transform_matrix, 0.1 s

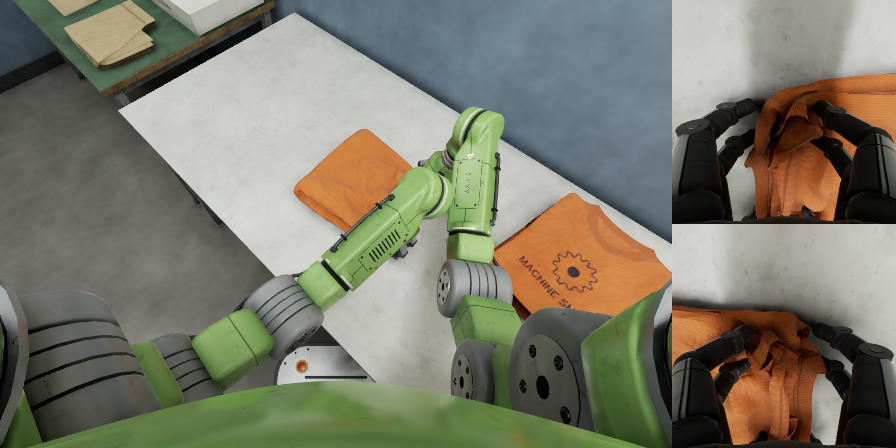R 551 -247 22, 10 11 -99, -65 -74 -15, 58, tips 18 -37 147, 18 37 147, -18 37 147, -18 -44 147. L 412 -121 22, 11 13 -99, 65 74 17, 57, tips 18 37 147, 18 -36 147, -18 -35 147, -18 36 147. Base. Head 0 63. Camera 96 -2 723, 45 0 -89, 0 -100 0
right matrix: 0.751 -0.653 0.103 0.551 -0.661 -0.742 0.111 -0.247 0.004 -0.151 -0.988 0.022; gripper: 0.058; thumb: 0.018 -0.037 0.147; index: 0.018 0.037 0.147; middle: -0.018 0.037 0.147; ring: -0.018 -0.044 0.147
left matrix: -0.750 0.652 0.112 0.412 0.662 0.739 0.126 -0.121 -0.001 0.169 -0.986 0.022; gripper: 0.057; thumb: 0.018 0.037 0.147; index: 0.018 -0.036 0.147; middle: -0.018 -0.035 0.147; ring: -0.018 0.036 0.147
base: 0.000 0.000 0.000
head: -0.001 1.101

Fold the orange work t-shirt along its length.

right matrix: 0.751 -0.652 0.109 0.552 -0.661 -0.742 0.112 -0.245 0.008 -0.156 -0.988 0.021; gripper: 0.060; thumb: 0.018 -0.038 0.147; index: 0.018 0.038 0.147; ring: -0.018 -0.039 0.147
left matrix: -0.750 0.652 0.113 0.414 0.661 0.739 0.127 -0.119 -0.001 0.170 -0.985 0.022; gripper: 0.051; thumb: 0.018 0.034 0.146; index: 0.018 -0.031 0.146; middle: -0.018 -0.030 0.146; ring: -0.018 0.031 0.146
